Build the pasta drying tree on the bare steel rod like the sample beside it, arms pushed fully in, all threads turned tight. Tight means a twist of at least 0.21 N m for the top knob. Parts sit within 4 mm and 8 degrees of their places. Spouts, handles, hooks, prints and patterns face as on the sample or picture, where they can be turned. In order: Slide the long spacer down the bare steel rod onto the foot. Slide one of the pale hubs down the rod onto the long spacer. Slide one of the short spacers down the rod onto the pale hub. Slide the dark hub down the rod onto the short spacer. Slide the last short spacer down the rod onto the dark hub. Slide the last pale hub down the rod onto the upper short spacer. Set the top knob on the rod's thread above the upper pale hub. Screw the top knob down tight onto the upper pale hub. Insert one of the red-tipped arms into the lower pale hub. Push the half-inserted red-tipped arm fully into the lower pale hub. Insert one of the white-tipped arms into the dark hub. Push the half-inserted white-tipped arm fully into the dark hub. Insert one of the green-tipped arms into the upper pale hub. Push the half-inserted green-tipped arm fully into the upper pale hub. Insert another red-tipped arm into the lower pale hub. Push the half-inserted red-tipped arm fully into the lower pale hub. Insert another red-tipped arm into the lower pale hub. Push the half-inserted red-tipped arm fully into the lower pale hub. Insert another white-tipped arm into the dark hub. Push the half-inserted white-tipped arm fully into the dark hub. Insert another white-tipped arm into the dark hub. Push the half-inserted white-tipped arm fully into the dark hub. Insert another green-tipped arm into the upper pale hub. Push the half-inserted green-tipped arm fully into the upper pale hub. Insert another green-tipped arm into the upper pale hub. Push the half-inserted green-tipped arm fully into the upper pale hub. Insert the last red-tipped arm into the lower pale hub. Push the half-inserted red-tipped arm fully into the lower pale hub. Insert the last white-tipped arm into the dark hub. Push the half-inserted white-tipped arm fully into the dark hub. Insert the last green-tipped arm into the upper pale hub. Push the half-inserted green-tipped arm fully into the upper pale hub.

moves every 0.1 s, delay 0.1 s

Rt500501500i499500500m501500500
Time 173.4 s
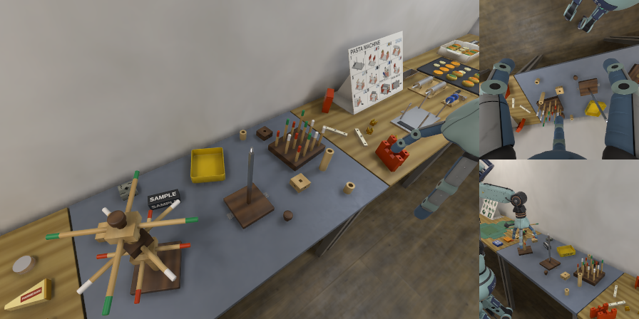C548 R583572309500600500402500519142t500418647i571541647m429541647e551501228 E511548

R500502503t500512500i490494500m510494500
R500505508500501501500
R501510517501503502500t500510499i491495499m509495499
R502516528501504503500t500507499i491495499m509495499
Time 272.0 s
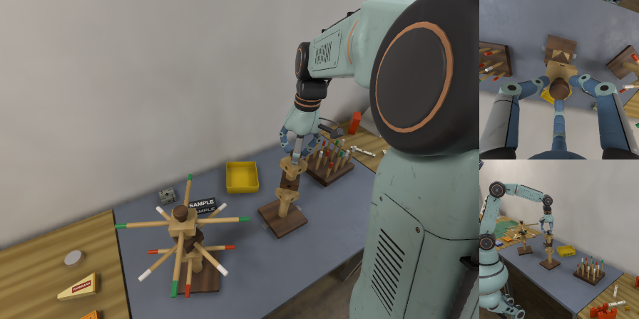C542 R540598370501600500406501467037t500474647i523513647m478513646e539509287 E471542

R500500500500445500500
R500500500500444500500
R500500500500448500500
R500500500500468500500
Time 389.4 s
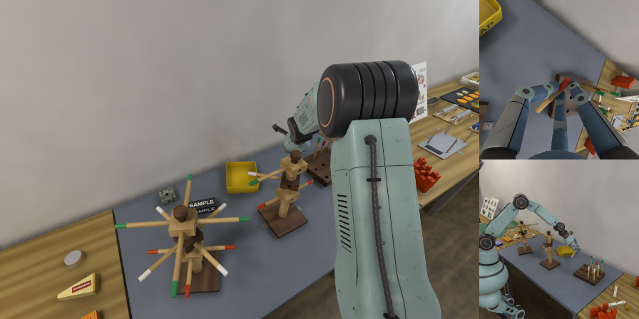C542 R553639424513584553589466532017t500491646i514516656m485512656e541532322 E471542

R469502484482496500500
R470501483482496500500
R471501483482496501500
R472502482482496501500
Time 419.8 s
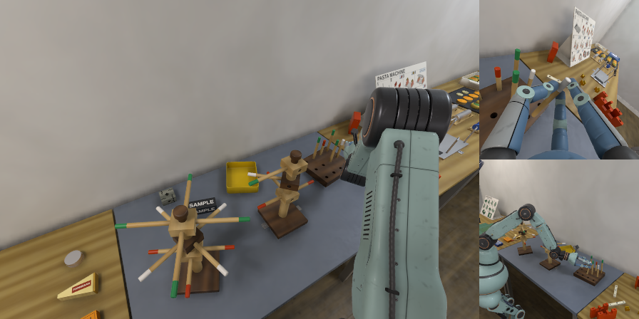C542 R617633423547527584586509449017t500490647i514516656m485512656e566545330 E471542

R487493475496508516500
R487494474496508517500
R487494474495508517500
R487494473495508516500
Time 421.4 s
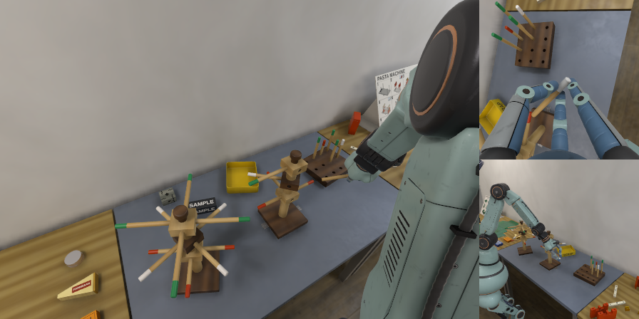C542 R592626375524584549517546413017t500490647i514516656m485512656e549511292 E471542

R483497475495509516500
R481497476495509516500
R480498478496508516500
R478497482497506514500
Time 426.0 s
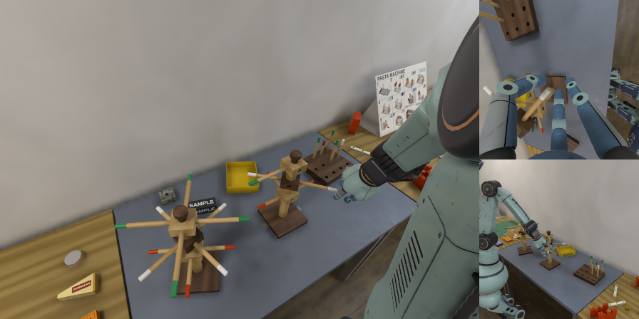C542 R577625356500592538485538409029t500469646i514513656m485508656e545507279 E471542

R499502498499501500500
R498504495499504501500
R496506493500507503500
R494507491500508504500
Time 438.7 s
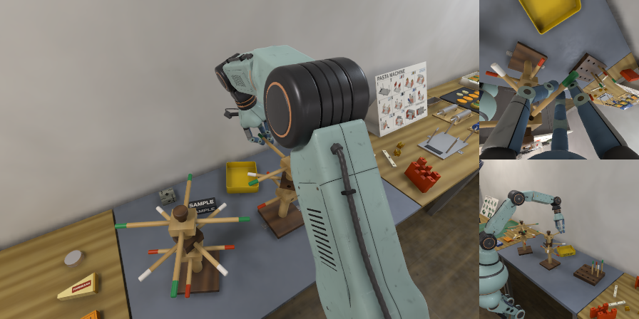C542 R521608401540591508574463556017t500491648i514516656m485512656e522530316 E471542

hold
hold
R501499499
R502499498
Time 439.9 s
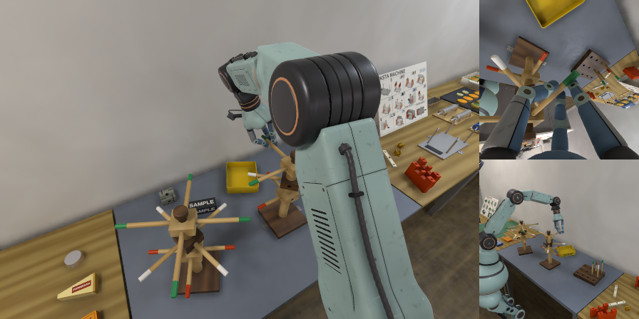C542 R523608398541591506574463556017t500491648i515516656m486512656e524528314 E471542

R505498497
hold
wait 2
Rt500495499
hold
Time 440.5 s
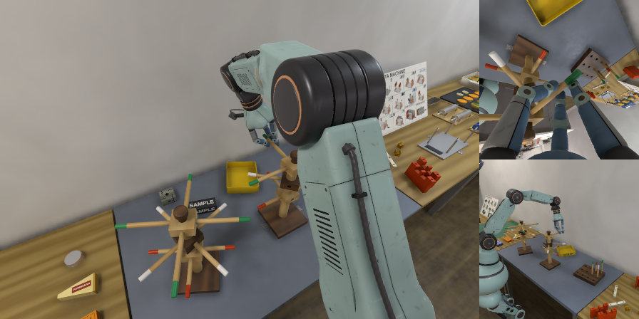C542 R525607397540591506574463556017t500490648i515517657m486511656e524527313 E471542

Rt500495499
Rt500495499
Rt500495499
Rt500493500
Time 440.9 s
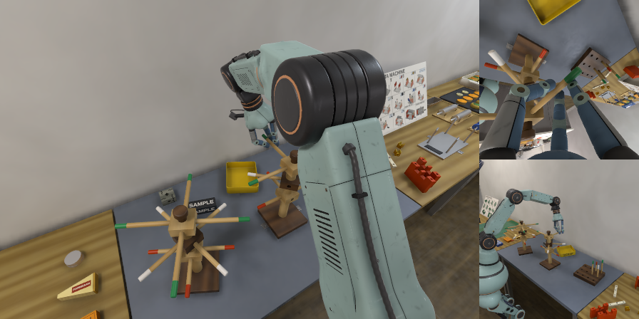C542 R525607397541591506574463556020t500484646i515514656m485509656e524527313 E471542

Rt500491501
Rt500490501
Rt500490501
Rt500493501
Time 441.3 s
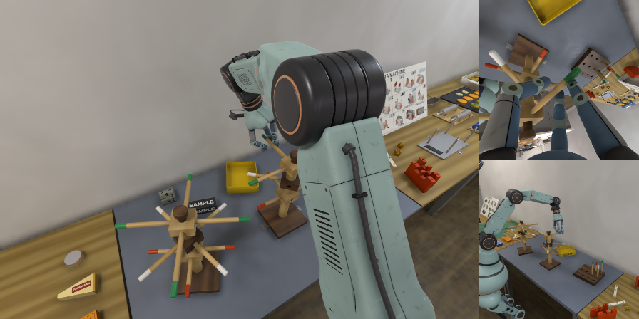C542 R525607397541591506574463556026t500474647i515514656m485509656e524527313 E471542

hold
Rt500500499
Rt500499500
R500500501t500499500
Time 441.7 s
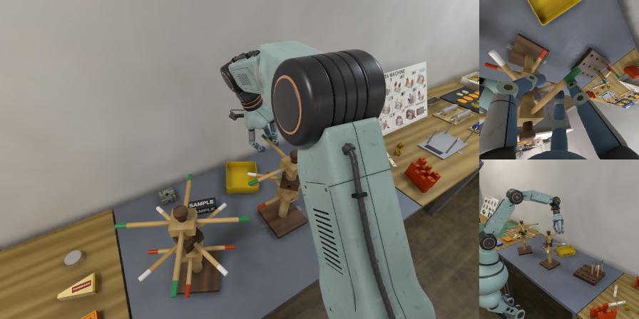C542 R525607397541591506574463556030t500468647i515514656m485509656e524527313 E471542

R500499505t500499500
R495499515t500499500
R489500525
R488501523
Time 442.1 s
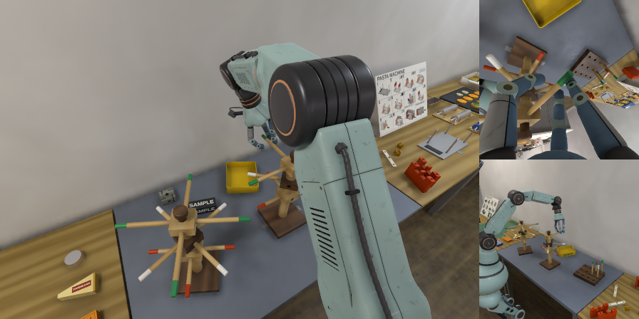C542 R523607402541591506574464556031t500466647i514513656m485508656e523529316 E471542

R494500512
hold
hold
hold
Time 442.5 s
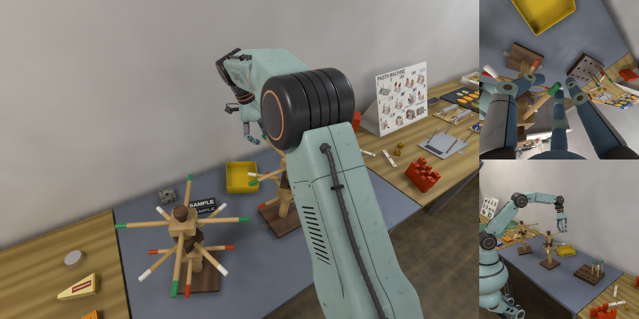C542 R521607406541591506574463556031t500466647i514513656m485508656e521535321 E471542

hold
R495500510
R491500517
R493502513
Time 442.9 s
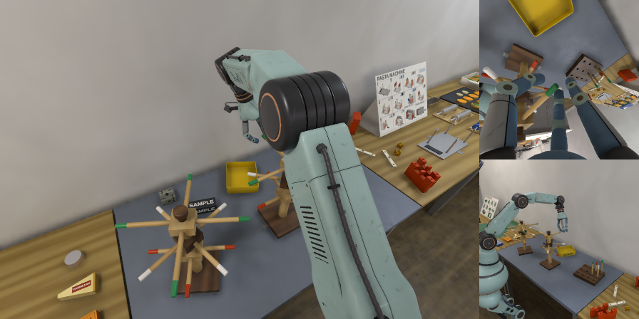C542 R520607409541591506574463556031t500466647i514513656m485508656e521536322 E471542

R497501505
R500500500
hold
hold
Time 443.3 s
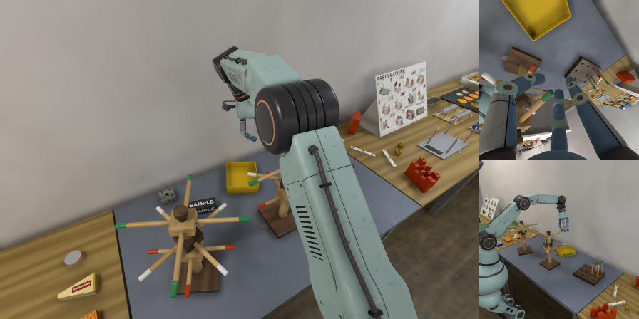C542 R518607411541591506574463556031t500466647i514513656m485508656e520540325 E471542

R503499502501502501500
R507497503502504501500
R511494504503507500500
R513493505504509500500
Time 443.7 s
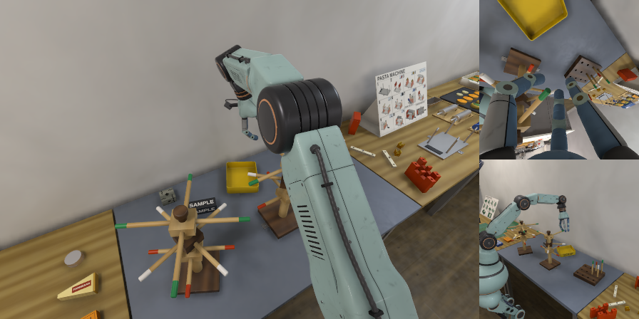C542 R520606412540591506577463552031t500466647i514513656m485508656e521540325 E471542

R512495502503507501500
R510497498502504500500
R506499494501502500500
R503500491
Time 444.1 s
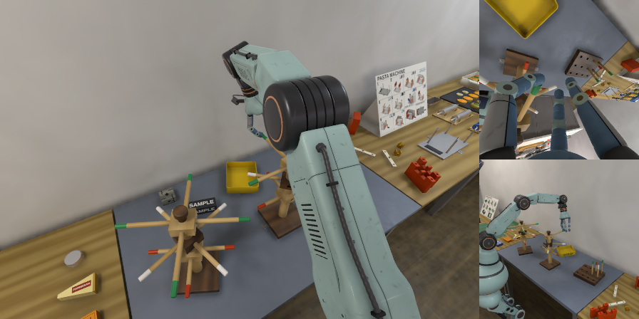C542 R525605412540591506581461544031t500466647i514513656m485508656e523539325 E471542

R504500489
R506500488
R506500489
hold
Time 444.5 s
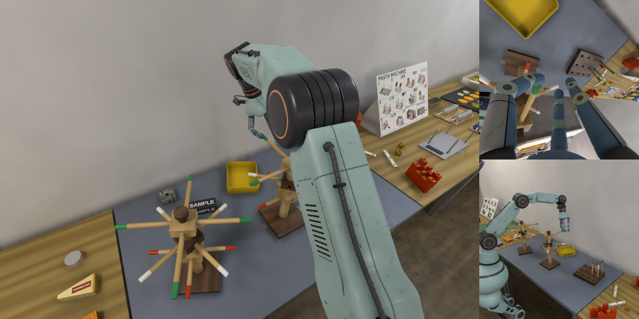C542 R526605409540592507582461542031t500465647i514513656m485508656e524535321 E471542

hold
hold
R506499491
R507499488
R508499486
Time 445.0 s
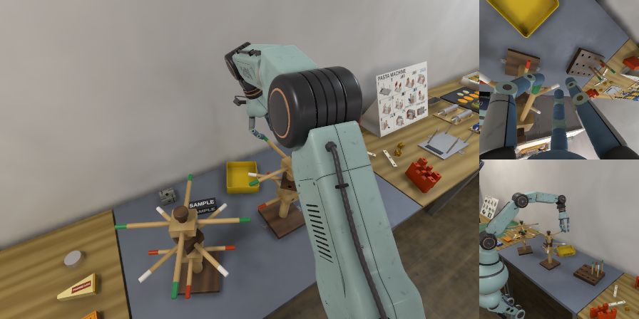C542 R527605408540592507582461542031t500465647i514513656m485508656e524534320 E471542

R508498486
hold
R507500490
hold
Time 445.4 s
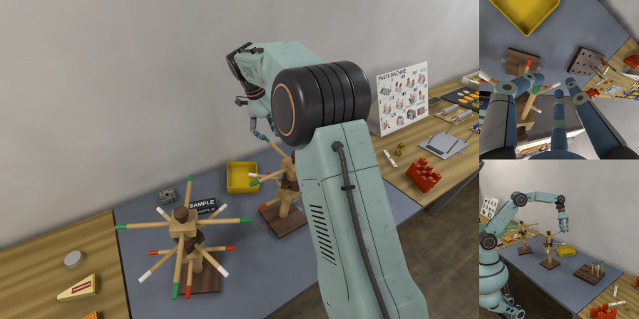C542 R527604407539592507583461541031t500465647i514513656m485508656e525532318 E471542

hold
R503500495
R500500500
R495497506
R491493511
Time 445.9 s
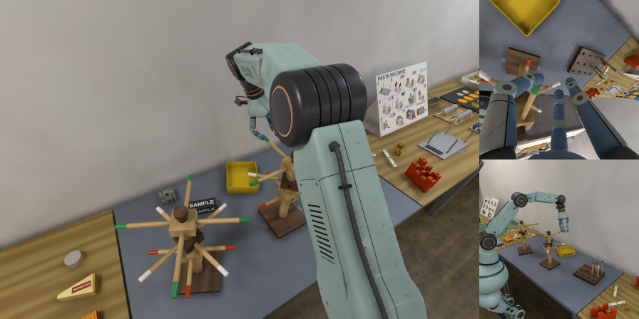C542 R527604408540592506583461541032t500465647i514513656m485508656e525534320 E471542

R492491512502498500500
R498491510505499502500
R510494508509500504500
R520499509513500506500
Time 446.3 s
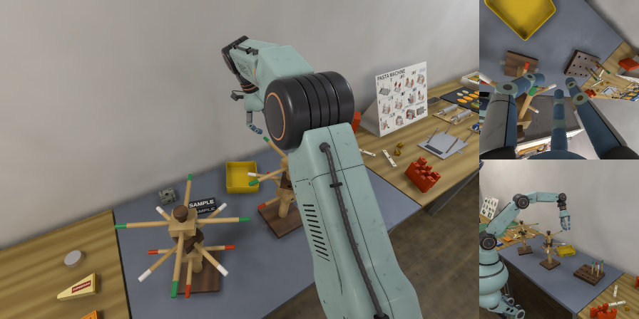C542 R524601413539592509582461542031t500465647i514513656m485508656e524536323 E471542

R527505509515500507500
R531509508516501507500
R534511507517501507500
R535512506517501507500
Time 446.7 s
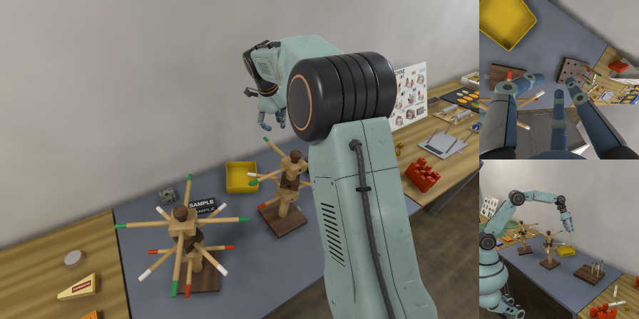C542 R535602417530591528586461533031t500465647i514513656m485508656e530527315 E471542

R535513505517501507500
R535515505517501507500
R535515505518500507500
R535515504518500507500
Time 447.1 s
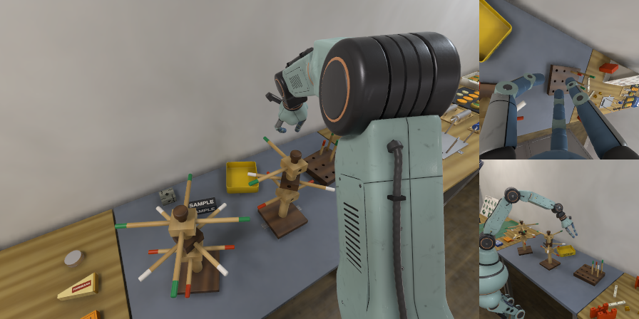C542 R550608420522584550591463522031t500466647i514513656m485508656e538521309 E471542

R535516504517501507500
R536516504517501507500
R536516504518501506500
R536516503518501506500
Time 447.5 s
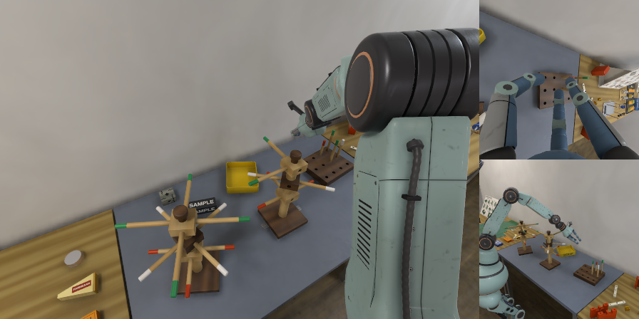C542 R565615422514570570594469512031t500466647i514513656m485508656e544520308 E471542

R535517503517501507500
R535517503517501507500
R534517502518501506500
R534518502518502506500
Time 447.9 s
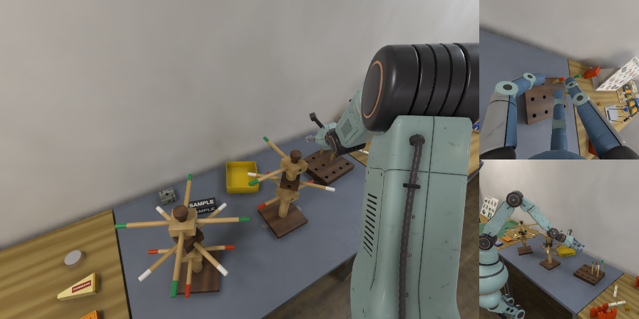C542 R580622424509551585597477503031t500466647i514513656m485508656e553525315 E471542

R534520503518502506500
R532520504518501505500
R530521505517501505500
R527522507515501505500
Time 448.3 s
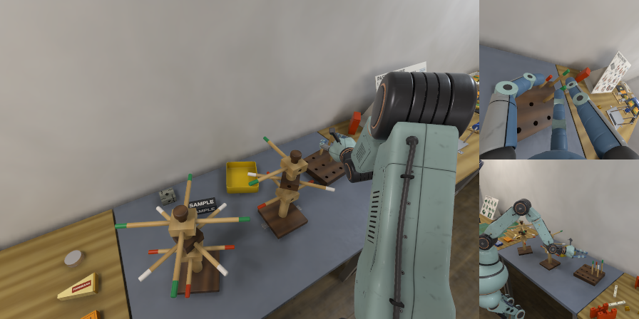C542 R594629425508528596599486496031t500466647i514513656m485508656e565538325 E471542

R519521508510501503500
R511518509506501501500
R504512508
R501508506
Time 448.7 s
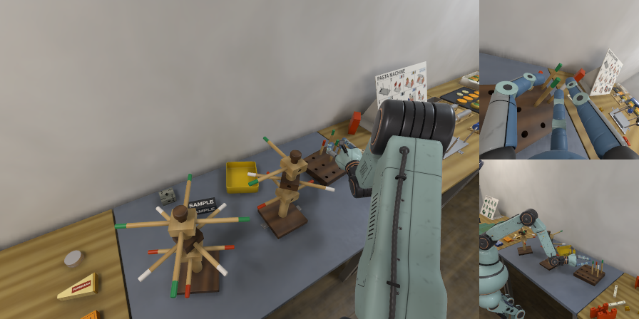C542 R603638428508513599599491493031t500466647i514513656m485508656e573553332 E471542

hold
R500501501
hold
hold
R502504502
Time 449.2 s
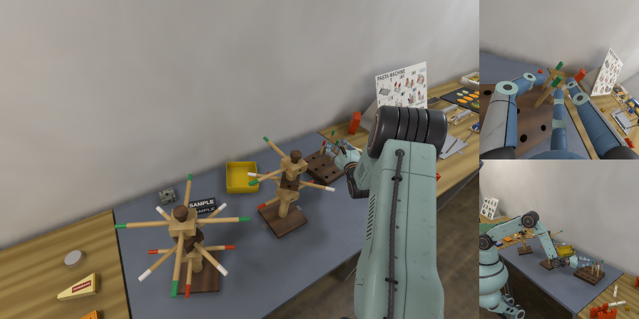C542 R603640430508512599599491493031t500466647i514513656m485508656e574556334 E471542

R503508505
R504513509
R504516512
R502515513
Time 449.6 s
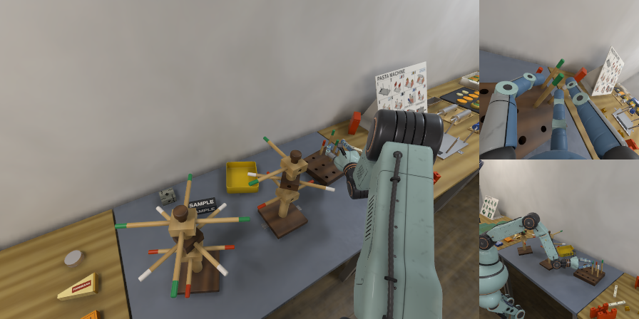C542 R604643432508512599599491493031t500466647i514513656m485508656e575559335 E471542

R499512513
R498508509
R499505506
hold
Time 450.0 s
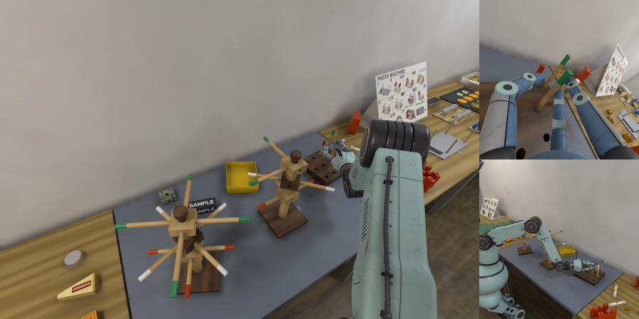C542 R605648437508513599599491493031t500466647i514513656m485508656e575566338 E471542

R500501501
hold
hold
Rt500493499
Rt500500499
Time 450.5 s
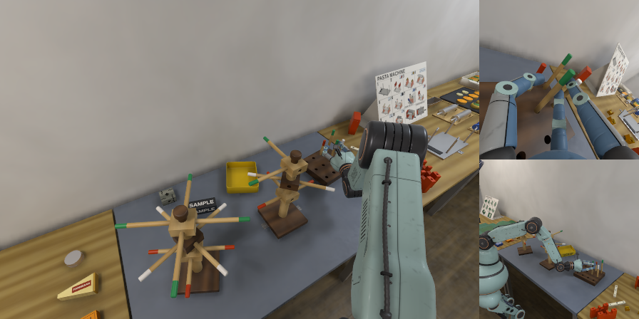C542 R605649438508512599599491493031t500466647i514513656m485508656e575567338 E471542

Rt500512498
Rt500510500
Rt500509500
Rt500509500
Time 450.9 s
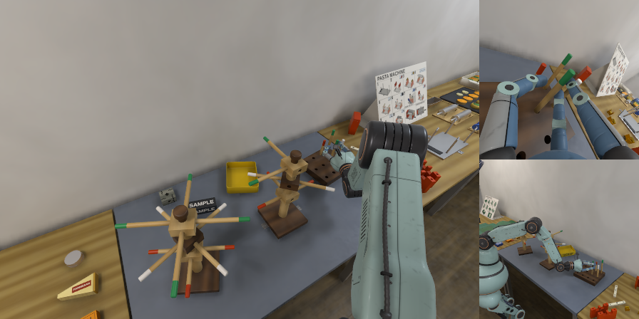C542 R605649438508513599599491493027t500472646i514513656m485508656e575566338 E471542

Rt500510499
Rt500510499
Rt500509499
Rt500507500
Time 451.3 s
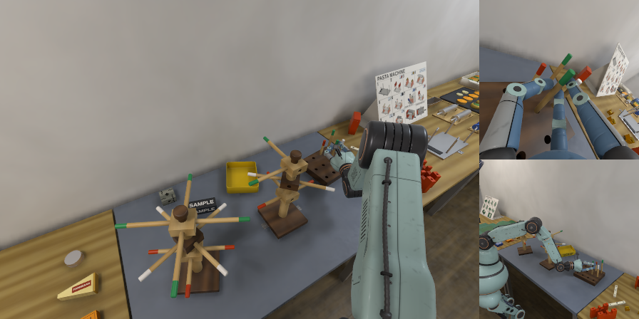C542 R605649438508513599599491493020t500483646i514513656m485508656e575566338 E471542

Rt500505501
Rt500504502
R500499500t500505501
R500494500t500507499
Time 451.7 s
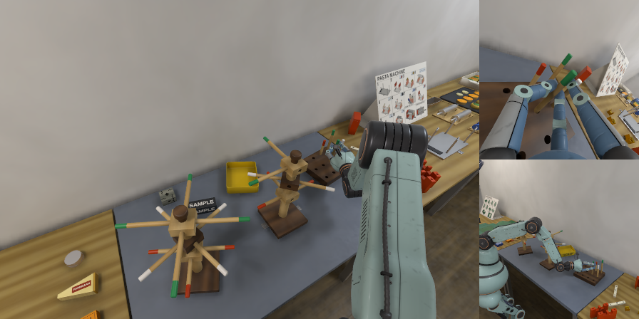C542 R605649438508513599599491493017t500487648i514514656m485510656e575566338 E471542

R500487500t500508497
R500477500500500501500t500508495
R500470499499501502500
R497470496495504503500
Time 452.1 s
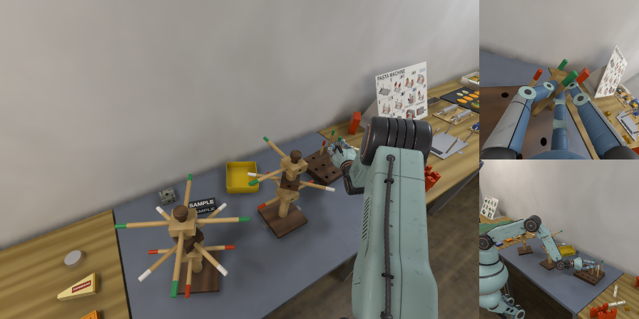C542 R605643438508513599599492493017t500490648i514515656m485512656e574562337 E471542

R493475493491507505500
R490480490489509507500
R489482487487509509500
R488484486486510509500
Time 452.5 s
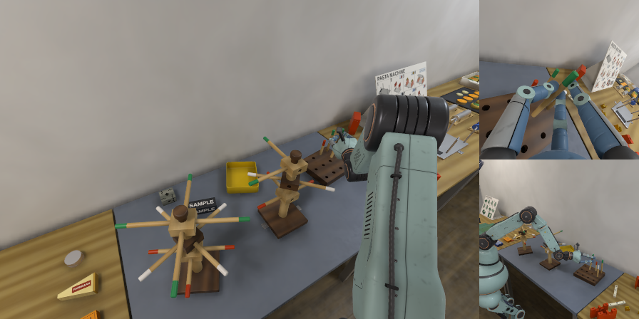C542 R602633435516524596599498484017t500491647i514516656m485512656e568547331 E471542

R488486486486510509500
R487487485487510510500
R488488485487509510500
R488488484486509510500
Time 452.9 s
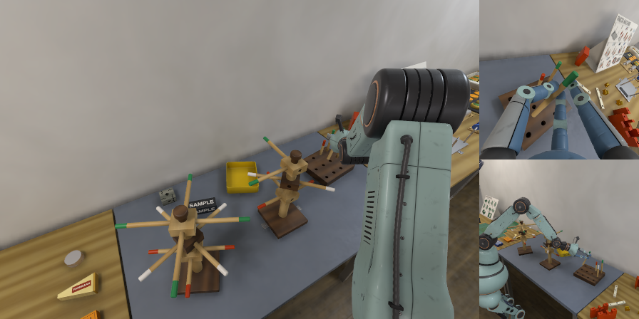C542 R597627429524545586595507470017t500491647i514516656m485512656e559533322 E471542

R488488484486509510500
R489488483486508511500
R490489483486508511500
R490489483487507512500
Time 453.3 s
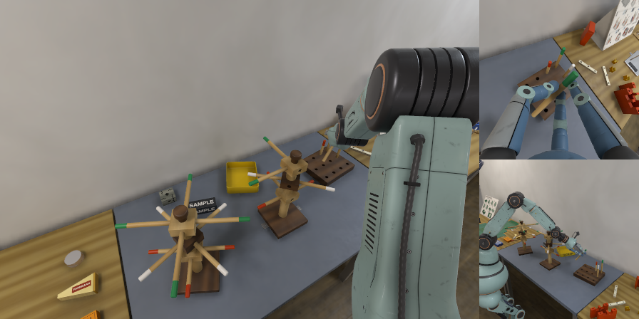C542 R592623421526565572589514456017t500491647i514516656m485512656e554525314 E471542

R490489482487506512500
R490489482487506513500
R491489481487506513500
R492489482487505514500
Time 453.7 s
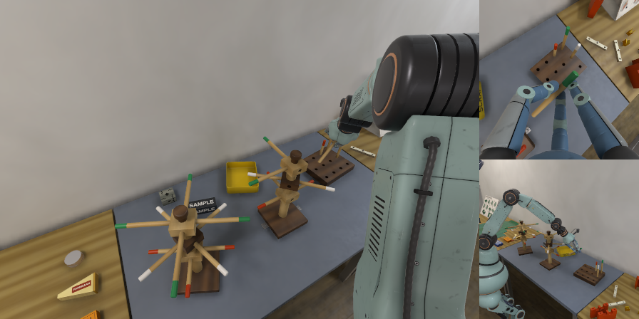C542 R588618413519581555580520444017t500491647i514516656m485512656e552521308 E471542

R492490481488505514500
R492491481488504514500
R491490481488504514500
R491490480488504514500
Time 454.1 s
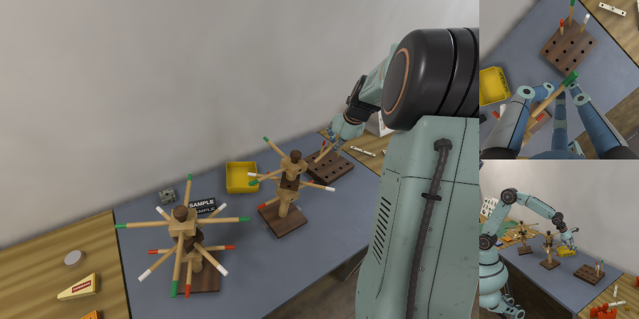C542 R583614404504592539571524434017t500491647i514516656m485512656e553519306 E471542

R490491480488504514500
R489491479489504514500
R487492480490503513500
R484495483492502509500
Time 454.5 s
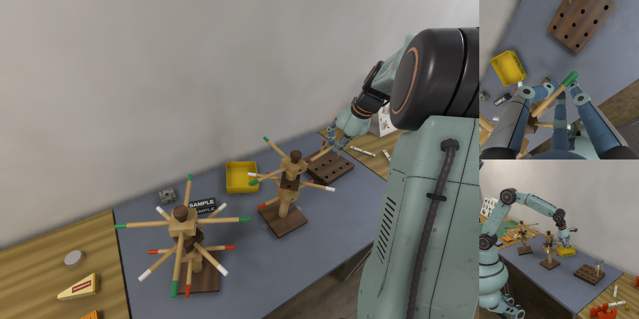C542 R578610395487596523562527426017t500491647i514516656m485512656e555519305 E471542

R483497486495501505500
R486499490
R492500494499500501500
R496500498
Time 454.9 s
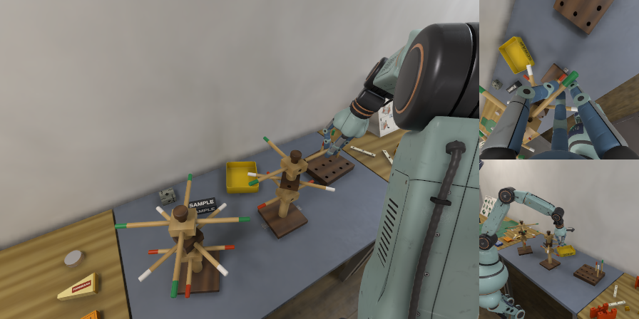C542 R571608388478596516558526423017t500491647i514516656m485512656e554517303 E471542

hold
hold
hold
R500500499500500501500
